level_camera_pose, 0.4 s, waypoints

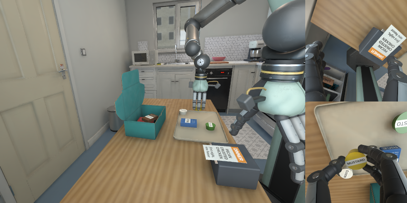R 241 283 745, -1 100 0, -30 0 -95, 41, tips 0 -30 145, 23 13 146, 0 28 146, -23 19 147. L 232 201 267, 0 100 0, -33 0 95, 126, tips 0 76 145, 23 -74 147, 0 -74 147, -23 -74 147. Base. Camera 359, -1 32 95, 100 4 0
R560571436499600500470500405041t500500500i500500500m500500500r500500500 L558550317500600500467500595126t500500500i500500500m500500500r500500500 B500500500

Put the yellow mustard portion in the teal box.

R540566431499600500483500401025t500507498i500496499m500497499r500497499
